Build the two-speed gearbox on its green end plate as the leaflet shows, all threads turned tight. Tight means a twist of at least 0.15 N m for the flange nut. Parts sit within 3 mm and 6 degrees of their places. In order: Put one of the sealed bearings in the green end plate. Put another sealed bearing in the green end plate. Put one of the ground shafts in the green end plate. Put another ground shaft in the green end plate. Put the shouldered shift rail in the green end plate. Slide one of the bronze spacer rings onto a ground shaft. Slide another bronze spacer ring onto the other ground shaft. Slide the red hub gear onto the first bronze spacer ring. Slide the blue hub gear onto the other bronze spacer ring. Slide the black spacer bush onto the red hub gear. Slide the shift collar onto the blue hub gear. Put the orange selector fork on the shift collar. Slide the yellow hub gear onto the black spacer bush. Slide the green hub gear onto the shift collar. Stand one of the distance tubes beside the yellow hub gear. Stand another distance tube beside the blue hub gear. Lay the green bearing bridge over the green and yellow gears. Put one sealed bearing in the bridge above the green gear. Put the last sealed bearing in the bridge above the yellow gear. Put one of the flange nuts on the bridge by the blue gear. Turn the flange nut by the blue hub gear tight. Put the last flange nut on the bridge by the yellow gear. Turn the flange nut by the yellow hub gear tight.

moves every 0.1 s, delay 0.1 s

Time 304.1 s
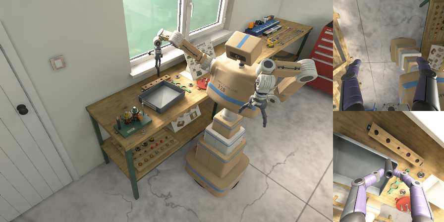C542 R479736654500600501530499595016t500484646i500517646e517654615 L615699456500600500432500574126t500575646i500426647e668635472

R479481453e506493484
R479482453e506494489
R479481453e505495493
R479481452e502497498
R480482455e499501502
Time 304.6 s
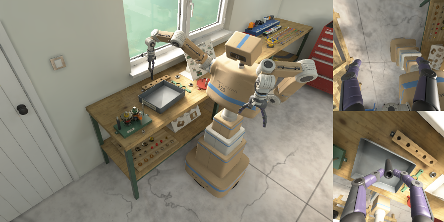C542 R467726628500600501530499595016t500484646i500517646e520651606 L615699456500600500432500574126t500575646i500426647e668635472

R481483459e497504505
R485485466
R490489475
R494493485
R498496493
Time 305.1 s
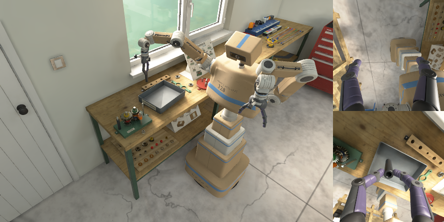C542 R458720609500600501530499595016t500484646i500517646e519652608 L615699456500600500432500574126t500575646i500426647e668635472

hold
hold
hold
hold
hold
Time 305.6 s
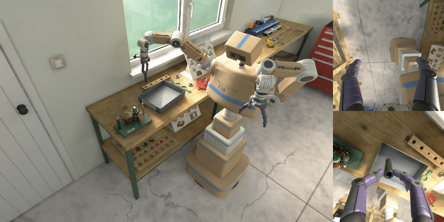C542 R457719608500600500530500595016t500484646i500517646e518653608 L615699456500600500432500574126t500575646i500426647e668635472

R503498500
hold
hold
hold
B502502500
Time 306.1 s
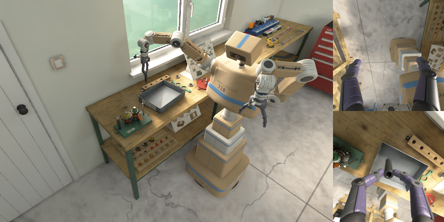C542 R457719608500600500530500595016t500484646i500517646e519652608 L615699456500600500432500574126t500575646i500426647e668635472

B509509500
B518518500
B526527501
B534535501
B538538501
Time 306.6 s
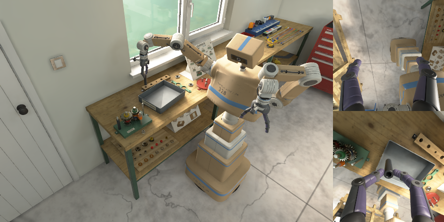C542 R457720595500600500530500596016t500484646i500517646e518652597 L614699443500600500432500573126t500575646i500426647e668635461

B540540501
B538539501
B535536500
B530530500
B522522501
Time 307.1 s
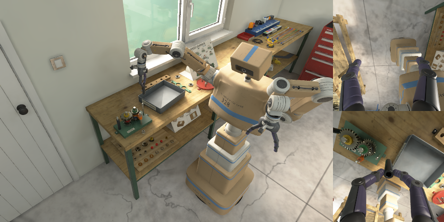C542 R456719565500600500530500596016t500484646i500517646e517652568 L614699413500600500432500573126t500575646i500426647e667635432

B512513501
R502499504
hold
hold
hold
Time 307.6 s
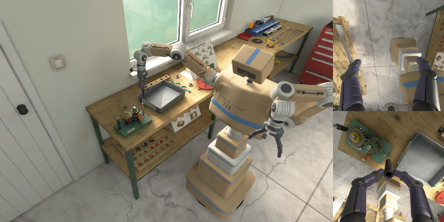C542 R456719559500600500529500596016t500484646i500517646e517652559 L614698408500600500432500573126t500575646i500426647e668635424

hold
hold
hold
hold
hold
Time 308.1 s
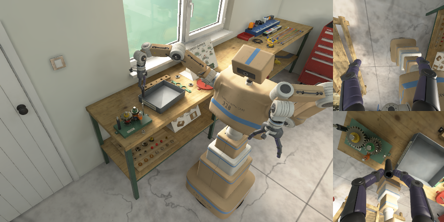C542 R456719559500600500529500596016t500484646i500517646e517652559 L614699407500600500432500573126t500575646i500426647e667635424

hold
R501504501
R501510502
R501511502
R501508502
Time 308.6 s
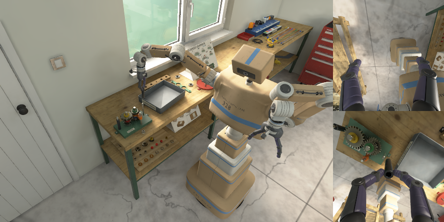C542 R455723559500600500529500596016t500484646i500517646e516653558 L614699407500600500432500573126t500575646i500426647e667635424

R501504501
R502501501
hold
R502498500
hold
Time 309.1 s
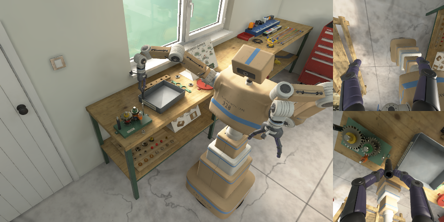C542 R455725560500600500529500596016t500484646i500517646e516654557 L614699407500600500432500573126t500575646i500426647e667635424

hold
hold
R500501495
R499504489
R498507486
R498508487
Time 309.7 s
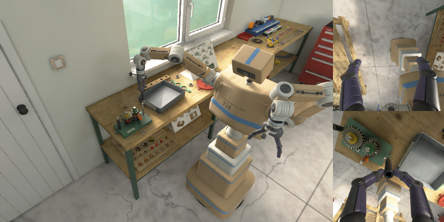C542 R454727558500600500530500596016t500484646i500517646e515655556 L614699407500600500432500573126t500575646i500426647e667635424

R499509492
R501508497
R502507500
R502504500
R502501500
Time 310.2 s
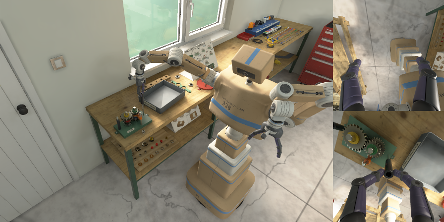C542 R453732554500600500529500596016t500484646i500517646e513658553 L614699407500600500432500573126t500575646i500426647e667635424

R502499500
hold
R502498500501500500500
hold
hold
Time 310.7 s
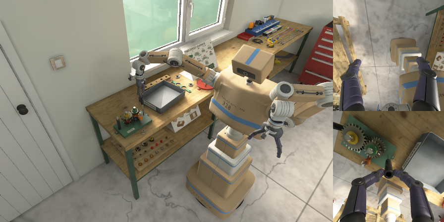C542 R453733554500600501529499596016t500484646i500517646e513659553 L614699407500600500432500573126t500575646i500426647e667635424

R503503500
R503510500
R502517500
R501521500
R502525500
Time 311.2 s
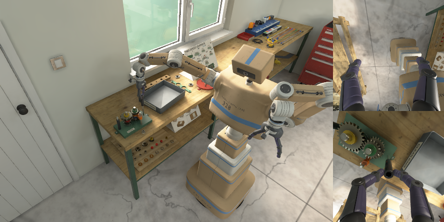C542 R453738554500600501529499596016t500484646i500517646e512660550 L614699407500600500432500573126t500575646i500426647e667635424

R502527500
R502529500500500501500
R502526500
R502522500
R502517500
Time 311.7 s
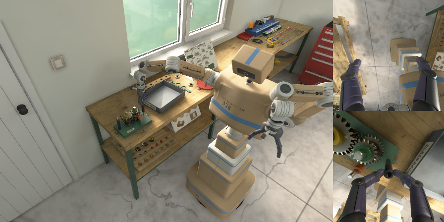C542 R453754554500600501529499596016t500484646i500517646e509668545 L614699407500600500432500573126t500575646i500426647e667635424

R502511500
R502507500
R502504500
R501501500
R501499500
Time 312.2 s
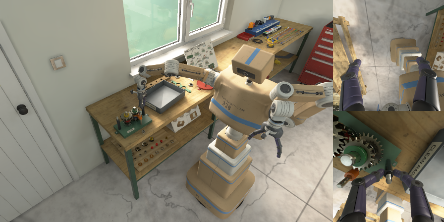C542 R453762554500600501529499596016t500484646i500517646e507672544 L614699407500600500432500573126t500575646i500426647e667635424

hold
R502498500
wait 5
R501497500
hold
hold
Rt500507497i500487495
Rt500503499i500496498
Rt500499500i500501500
Rt500497500i500503500
R502498500t500495500i500505500
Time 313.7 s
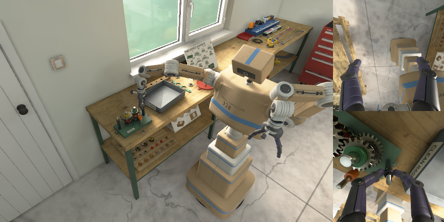C542 R453762554500600501529499596019t500482646i500518646e507673544 L614699407500600500432500573126t500575646i500426647e667635424

Rt500494500i500506500
Ri500504500
hold
hold
hold
R502490500t500493500i500506500
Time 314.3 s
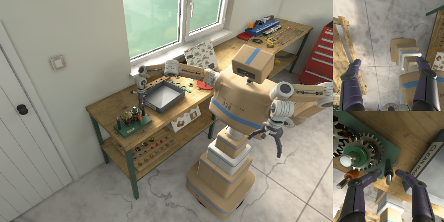C542 R453762554500600501529499596031t500476646i500524646e507673544 L614699407500600500432500573126t500575646i500426647e667635424

R502480500
R502470501
R503465502i500503500
R508469508501501501500
R514479515501502501500
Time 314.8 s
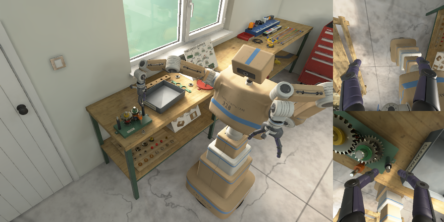C542 R453749555499600501530499596044t500469646i500530647e510666546 L614699407500600500432500573126t500575646i500426647e667635424

R521491524502504501500
R527499533503505502500e511490486
R531505538503505503500
R533507540503505504500
R533508540504506504500
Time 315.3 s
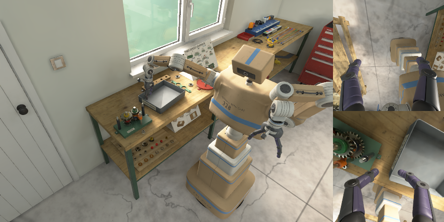C542 R466748571495600505537497593044t500469646i500530647e515659540 L614699407500600500432500573126t500575646i500426647e667635424

R532508540504506503500
R531508539503505503500
R532508540503505503500e496501508
R532508540504506503500
R533508540503506503500
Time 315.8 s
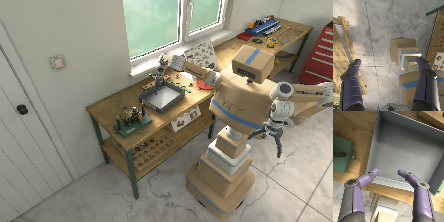C542 R483753593488599512547495588044t500469646i500530647e515660540 L614699407500600500432500573126t500575646i500426647e667635424

R532508539503506504500
R533508540503506504500
R533508541503506504500
R531508539503505504500e495502536
R532508539503505504500
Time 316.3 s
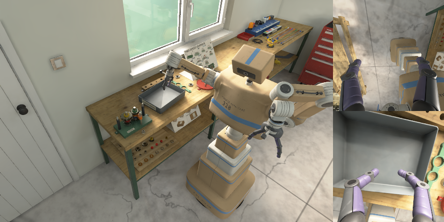C542 R500758615483597518557495582044t500469646i500530647e510662554 L614699407500600500432500573126t500575646i500426647e667635424

R533508540503506504500
R532508540503506505500
R532508540502505505500
R532507539502505504500
R532508539503505504500
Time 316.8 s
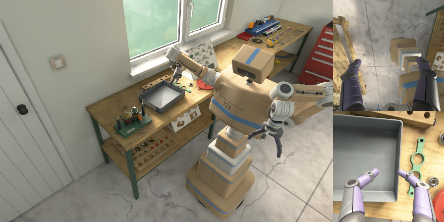C542 R517763637477594524565497576044t500469646i500530647e511666580 L614699407500600500432500573126t500575646i500426647e667635424

R531513538503505505500
R529517535502505505500
R524520529502504504500
R518520521502503503500
R512515514
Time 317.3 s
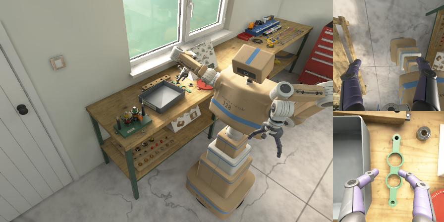C542 R531773656472591529571500570044t500469646i500530647e518678604 L614699407500600500432500573126t500575646i500426647e667635424

R508509508501501501500
R505505504
R503502503500501501500
hold
hold
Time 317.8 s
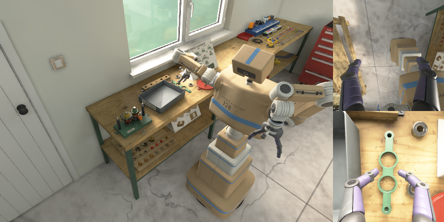C542 R534777659471591530573500569044t500469646i500530647e521685610 L614699407500600500432500573126t500575646i500426647e667635423

hold
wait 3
R501507499501500500500
R501515498
R501518498
R502516499
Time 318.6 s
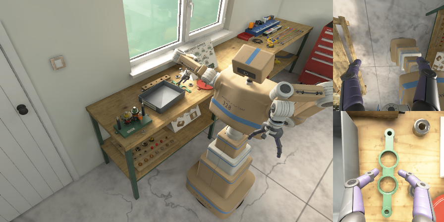C542 R534781659471591531573500569044t500469646i500530647e521686610 L614699407500600500432500573126t500575646i500426647e667635424

R502510500
R502505500
hold
R501499500
hold
